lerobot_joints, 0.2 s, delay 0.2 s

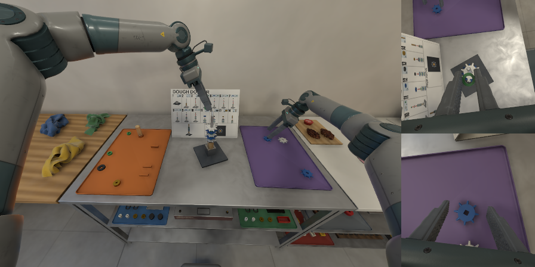R joints 83 40 -87 42 -69 77 -73, 795 -406 59, 14 40 -91, 95 -33 0, 74. L joints 118 19 -109 80 -47 66 -38, 662 -19 310, 0 -42 -91, -100 0 0, 24. Torso joints 704. Base. Head 1 40. Camera 143 0 589, 77 2 -64, 2 -100 0
{"right_j1.pos": 83.1, "right_j2.pos": 39.6, "right_j3.pos": -86.9, "right_j4.pos": 41.9, "right_j5.pos": -68.7, "right_j6.pos": 76.6, "right_j7.pos": -72.7, "right_grip.pos": 58, "left_j1.pos": 118.2, "left_j2.pos": 19.3, "left_j3.pos": -109.3, "left_j4.pos": 80.2, "left_j5.pos": -47.4, "left_j6.pos": 66.1, "left_j7.pos": -37.9, "left_grip.pos": 19, "t1.pos": 703.9, "forward.pos": 0.0, "left.pos": 0.0, "turn_left.pos": 0.0, "pan.pos": 1.4, "tilt.pos": 39.6}

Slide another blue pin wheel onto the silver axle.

{"right_j1.pos": 83.2, "right_j2.pos": 39.7, "right_j3.pos": -87.0, "right_j4.pos": 42.0, "right_j5.pos": -68.7, "right_j6.pos": 76.6, "right_j7.pos": -72.5, "right_grip.pos": 58, "left_j1.pos": 118.7, "left_j2.pos": 16.8, "left_j3.pos": -109.9, "left_j4.pos": 79.4, "left_j5.pos": -46.4, "left_j6.pos": 64.5, "left_j7.pos": -37.1, "left_grip.pos": 17, "t1.pos": 703.0, "forward.pos": 0.0, "left.pos": 0.0, "turn_left.pos": 0.0, "pan.pos": 1.6, "tilt.pos": 39.7}
